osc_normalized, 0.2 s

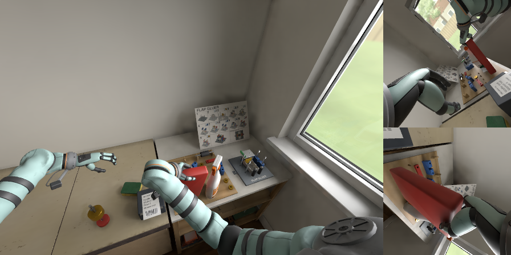R 401 -170 970, -31 -68 -67, 95 -25 -18, 0, tips 11 31 103, 16 43 104, 2 42 102. L 569 143 980, 7 -42 -91, -14 89 -42, 39, tips 13 -13 104, 18 -65 105, 3 -65 105. Base. Head -22 36. Camera 95 -31 1486, 73 -30 -62, -37 -93 2

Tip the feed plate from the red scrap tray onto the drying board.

[0.052, 0.000, -0.048, -0.007, 0.064, 0.011, 1.00, 0.000, 0.000, 0.000, 0.000, 0.000, 0.000, 0.000, 0.000, 0.000, 0.000, 0.000, 0.000, 0.000, 0.000, 0.000, 0.03, 0.000, 0.000, 0.000, 0.000, 0.000, 0.000, 0.000, 0.000, 0.000, 0.000, 0.000, 0.000, 0.000, 0.000]
